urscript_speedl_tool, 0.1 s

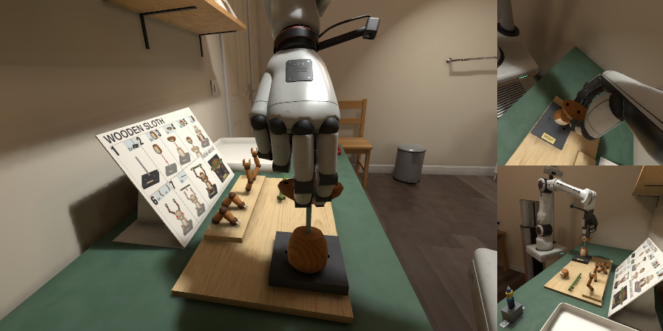R 85 163 338, 3 99 14, -16 15 -98, 39, tips 21 35 176, 34 96 177, 8 95 177, -14 61 79, -31 59 72. Camera 360, -2 35 94, 100 6 0

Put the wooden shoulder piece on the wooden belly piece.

speedl(in_tool([0.000, -0.001, 0.018, 0.00, 0.00, 0.00]), a=5)
rq_move(210)
set_thumb([0.000, 0.000, 0.000])
set_index([0.000, 0.000, 0.000])
set_middle([0.000, 0.000, 0.000])
set_ring([0.000, 0.000, 0.000])
set_little([0.000, 0.000, 0.000])
